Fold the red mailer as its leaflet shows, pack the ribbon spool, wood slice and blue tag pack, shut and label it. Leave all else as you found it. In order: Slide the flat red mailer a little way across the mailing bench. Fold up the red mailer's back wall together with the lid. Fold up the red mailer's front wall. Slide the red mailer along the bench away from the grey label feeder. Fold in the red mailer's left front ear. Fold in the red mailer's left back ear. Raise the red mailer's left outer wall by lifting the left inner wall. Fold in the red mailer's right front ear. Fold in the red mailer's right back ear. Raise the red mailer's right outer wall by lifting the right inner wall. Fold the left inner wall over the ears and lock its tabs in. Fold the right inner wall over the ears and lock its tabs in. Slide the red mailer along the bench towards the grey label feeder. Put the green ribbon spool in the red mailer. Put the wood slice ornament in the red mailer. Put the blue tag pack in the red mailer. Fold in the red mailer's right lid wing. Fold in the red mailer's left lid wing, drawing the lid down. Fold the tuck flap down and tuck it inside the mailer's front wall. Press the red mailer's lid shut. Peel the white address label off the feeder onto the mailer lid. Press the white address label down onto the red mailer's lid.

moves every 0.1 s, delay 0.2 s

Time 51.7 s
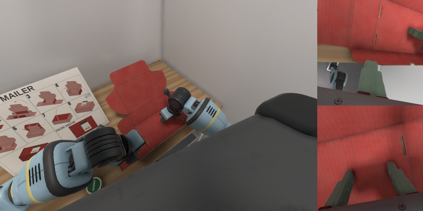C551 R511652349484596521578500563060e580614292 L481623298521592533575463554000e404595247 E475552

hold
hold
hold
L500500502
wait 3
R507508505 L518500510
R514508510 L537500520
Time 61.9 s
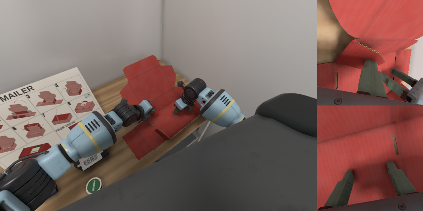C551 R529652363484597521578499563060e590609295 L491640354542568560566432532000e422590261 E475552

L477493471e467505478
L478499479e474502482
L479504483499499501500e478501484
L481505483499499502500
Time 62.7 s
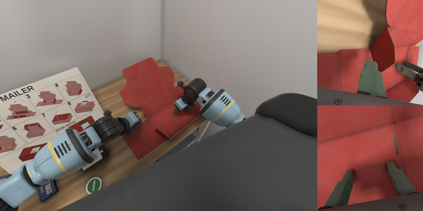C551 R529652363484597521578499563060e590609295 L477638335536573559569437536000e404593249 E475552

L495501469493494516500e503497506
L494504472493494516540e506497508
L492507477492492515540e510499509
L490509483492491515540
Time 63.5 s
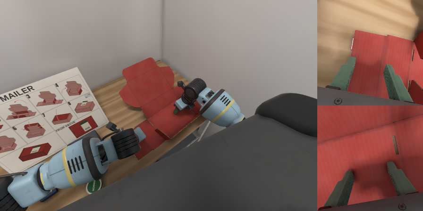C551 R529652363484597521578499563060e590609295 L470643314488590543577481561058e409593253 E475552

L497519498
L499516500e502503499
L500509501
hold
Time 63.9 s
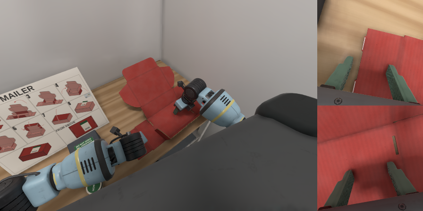C551 R529652363484597521578499563060e590609295 L468651312480590538575490565060e413595253 E475552

hold
L504504505
L508503509
L511503511
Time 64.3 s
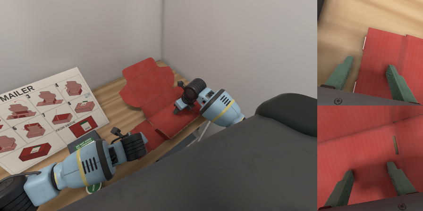C551 R529652363484596521578499563060e590609295 L468651312479590538575491565061e414595254 E475552

L511502511
L508499508
L505496505
L504492504
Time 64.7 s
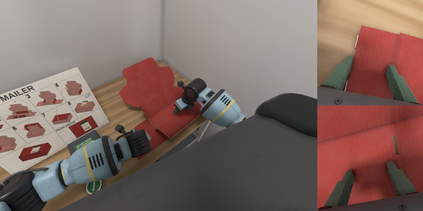C551 R529652363484596521578499563060e590609295 L471651314478590537575492566061e417595256 E475552

L504491504
L503497503
L502503502
L500506500
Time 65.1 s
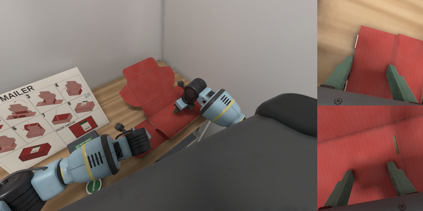C551 R529652363484597521578499563060e590609295 L471649315479590537575491565061e417595256 E475552

L498506499
L498505499
L500504500
L503503503
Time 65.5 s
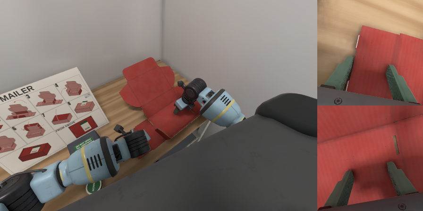C551 R529652363484597521578499563060e590609295 L471651314479590538575490565060e416596254 E475552

L506503505501500499500e504498503
L506499505507500496500
L505495504515500493500
L504493502518499492500
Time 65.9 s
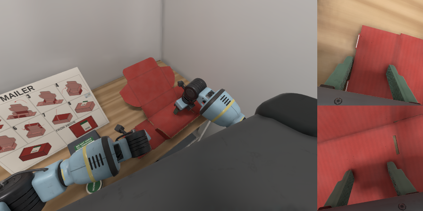C551 R529652363484597521578499563060e590609295 L471651315479590539575489565061e417595256 E475552

L504491502518498491500
L503490502518497491500
L503490501519497491500
L503491501518497491500e491509483
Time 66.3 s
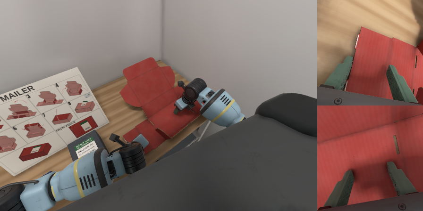C551 R529652363484597521578499563060e590609295 L471648315485579559571467562061e412598249 E475552

L503492500518496491500e494509484
L503492501518495491500e497510484
L502493500517495491500
L501495500516494492500
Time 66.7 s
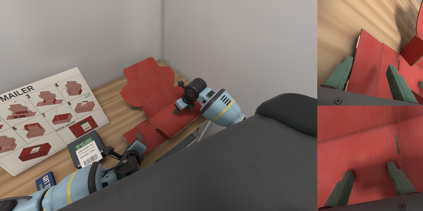C551 R529652363484597521578499563060e590608295 L471644314489560579561442553061e408603240 E475552

L501496501515493493500
L504496503514493494500
L507496505512494495500
L513494510507497496500e515505505
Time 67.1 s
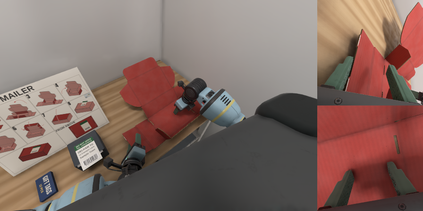C551 R529652363484597521578499563060e590609295 L471643314486544589551427545060e409607235 E475552

L516494514e514500512
L512496511
hold
L502500503
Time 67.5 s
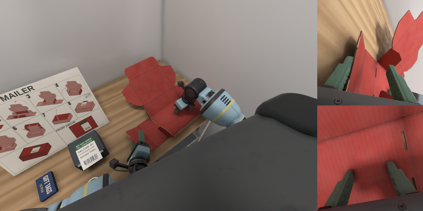C551 R529652363484597521578499563060e590609295 L476641318484537591547421541061e416610236 E475552

hold
hold
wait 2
L498501501
hold
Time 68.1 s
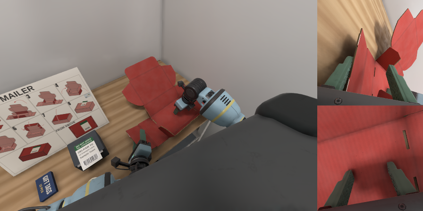C551 R529652363484597521578499563060e590609295 L476640318484537591547421540060e416610237 E475552

L499500501
hold
hold
R492508494 L498503498499500501460
R485509488 L496505496498500501460
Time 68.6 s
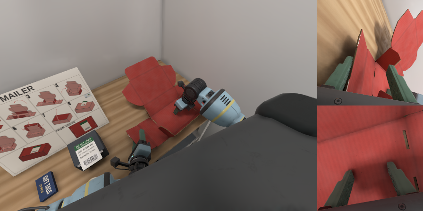C551 R529652363484597521578499563060e590609295 L476640318484537591547421540060e416610236 E475552

R480509484 L496506494498500501460
R480510483 L496504494497500502471
R480510483 L495497495493503503500
R482510484 L494488497490506503500
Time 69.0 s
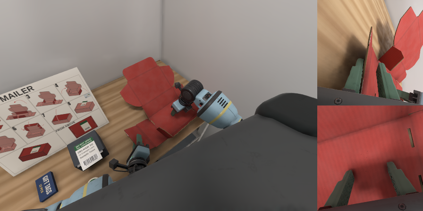C551 R525652359484596521578499563060e588610294 L474642316483539590548423542018e414610235 E475552

R487510488 L497486500489506503500e486486511
L502489503490506503500e493487515
L505490505490505503500
R497510496 L505490506490505503500
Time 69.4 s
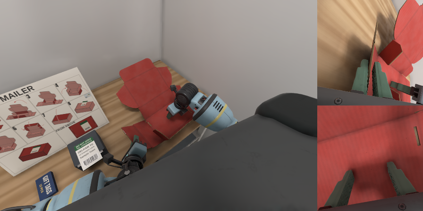C551 R520652355484596521578499563060e585612293 L473638315488551585555432548010e410606237 E475552

L506490507490505502500
L506491507490504502500
L507492507490504503500
L506492507491504502500
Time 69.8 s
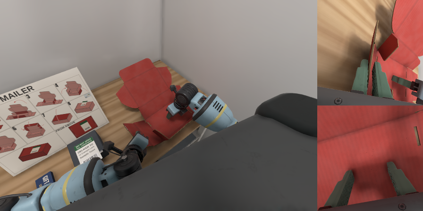C551 R519652355484596521578499563060e585612293 L476633317493564576561442554010e410600245 E475552

L504495504494502501500
hold
L500501501
hold
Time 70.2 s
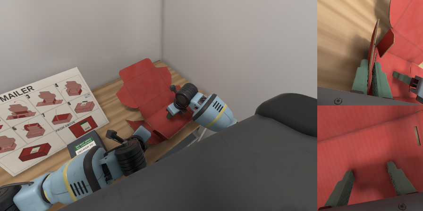C551 R519652355484596521578499563060e585612293 L478630319494570571564449557010e411598249 E475552

L501500502
L507498510496501501500e508493512
L515495518492503502500e517487523
L519491521488504504500
L519491519485504505500
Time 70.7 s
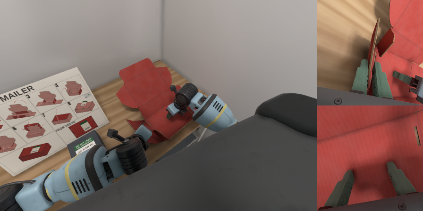C551 R519652355484596521578499563060e585612293 L479630320494572569565450558010e413597251 E475552

L519492519483504505500
L519495519483504504500
L520499519483503504497
L518501517485502504509
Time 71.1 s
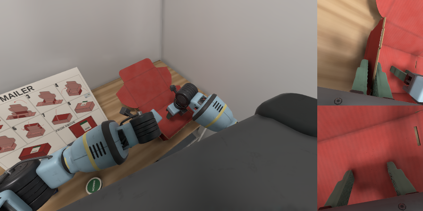C551 R519652355484596521578499563060e585612293 L487626328493585553571467563010e425590263 E475552

L512500511491501502500
L503500504498500500504e504494504
L494498496503500498500
L486498489506500498525
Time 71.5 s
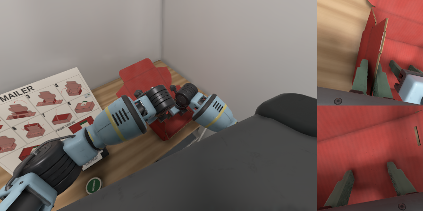C551 R519652355484596521578499563060e585612293 L494626335489594533574485566011e439583271 E475552

L480497483508499498500
L477495481509499497532
L475484480509499497500
L476472480507499498500e467497489
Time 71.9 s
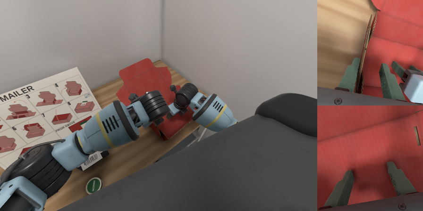C551 R519652355484596521578499563060e585612293 L489624329491590542573477564047e426587266 E475552

L482471482499501499500e478490497
L488476485490503500500e490487503
L492480486484505500500e496486507
L494481487484506500500e496482509
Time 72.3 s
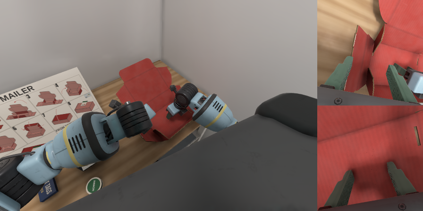C551 R519652355484596521578499563060e585612293 L480614321494589546573472563061e416584263 E475552

L496488492489504500500e497486507
hold
hold
hold
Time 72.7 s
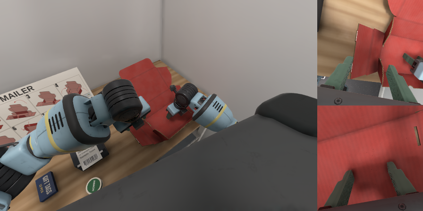C551 R519652355484596521578499563060e585612293 L478607316497595530577483562061e415579266 E475552

R490510490 L492501494e489495497
R483510484 L483501487e477490494
R479510481 L479501485e473487492
R479510480 L480501485e474487491
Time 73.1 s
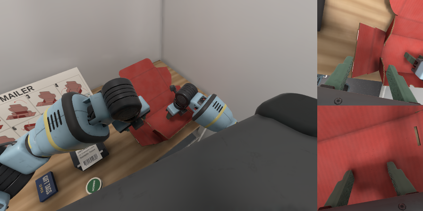C551 R518652354484596521578499563060e584612293 L477607315497596529577483562061e413578265 E475552

R480510481 L481500485e477491489
R480510481 L481501485
R479510481 L481501485
R479510480 L481500485
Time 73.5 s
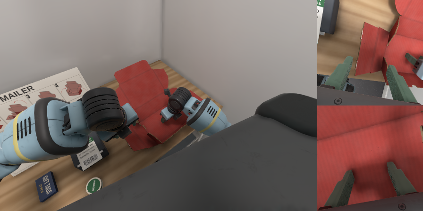C551 R511652348484596521578499563060e580614291 L469607308497595530577483562061e402573261 E475552

R480510480 L481500485
R480510481 L482501486
R480510480 L488501492
R480510481
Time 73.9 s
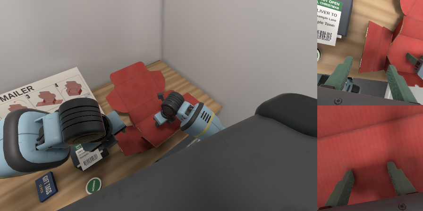C551 R504652342484596521578499563060e575616289 L461607301497595530577483562061e394574254 E475552

R480510481
R480510481
R480510480
R481510482
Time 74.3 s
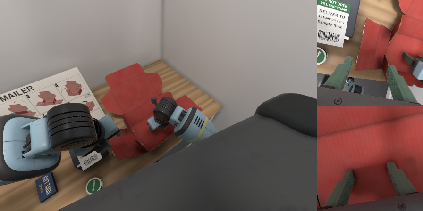C551 R495652335484596521578499563060e569618287 L458607298497595530577483562061e391574252 E475552

R487510487
R493510493
R497510495
hold
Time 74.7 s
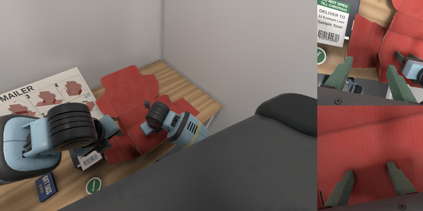C551 R490652330484596521578499563060e565619286 L458607298497595530577483562061e392574252 E475552

R498507496 L501502503
R498494496 L507507518499501504500
R500480499 L515514534499503509500
R513472512500501501500 L521518540499503509500e535495530
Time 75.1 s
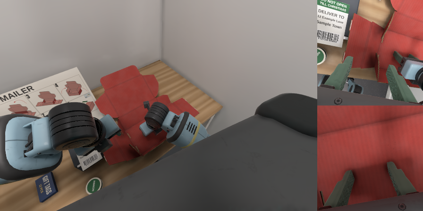C551 R490651329484597521578499563060e565619285 L458608300497596529577484562061e392574252 E475552

R527475521501501501500 L524522538498502507500e536497526
R532477526502501502500 L526527534497501504500e538503521
R532478526502502502460 L527530529496500501500e539507517
R531479525501502501460 L526531526496499500500
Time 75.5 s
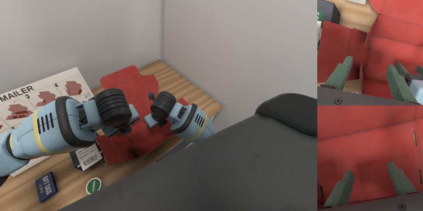C551 R497641335483596522578500562060e568617289 L467616316486596526581495559061e406573263 E475552

R530481522501501501460 L524532523497499500500
R531483517500500503460 L520534518498499500500
R533486510497499505473 L515537513498500500500
R536488503495497507500 L509539508
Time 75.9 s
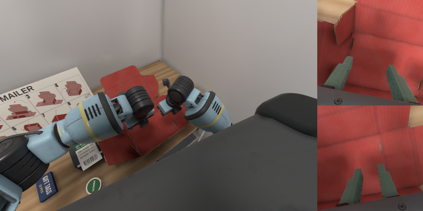C551 R512631346480595523579502561013e580613293 L479631327485597520580500561061e426577270 E475552

R539490499493496509500e538491490 L505540504e513514496
R541490497492496511500e547483491 L502534502e508511496
R539489497493496510500e543482490 L500527500
R525493498496498506500e524490493 L500522499
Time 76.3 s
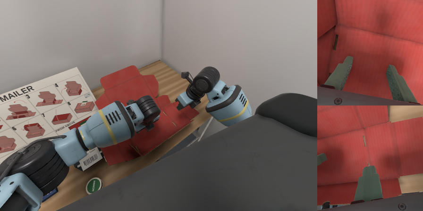C551 R526626347469594514576515563000e591610291 L481646330485597519580501560061e432582270 E475552

R508498499498499502500e507497497 L500518499
L499512500
hold
hold
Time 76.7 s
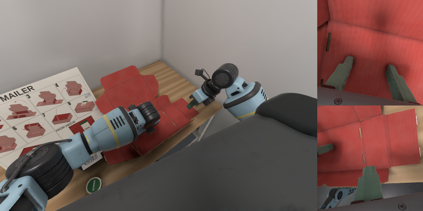C551 R535624347461592508572524565000e602606289 L482652331485597520580500560060e434585269 E475552

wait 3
R500501502
hold
R500501502
hold
hold
R507510495495498506500
R515519487490496511500
